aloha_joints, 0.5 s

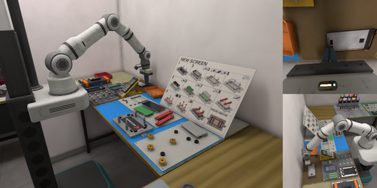R joints -9 55 81 0 40 5, 701 103 847, 7 1 -100, -7 100 0, 4. Torso joints 543. Base. Camera -90 -1068 1305, 49 79 -37, 84 -54 -3
[-0.161, 0.966, 1.408, -0.006, 0.701, 0.096, 0.03, 0.543, 0.000, 0.000, 0.000]

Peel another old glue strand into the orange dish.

[-0.121, 0.860, 1.451, -0.005, 0.763, 0.076, 0.00, 0.543, 0.000, 0.000, 0.000]
